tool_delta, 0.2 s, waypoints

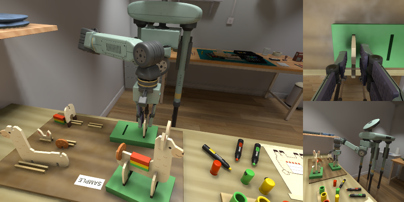R -2 356 450, 0 100 0, -99 0 16, 22. Base. Camera 1251, 3 51 86, 100 -5 0

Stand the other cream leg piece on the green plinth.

R500500500500500500500 B500500500
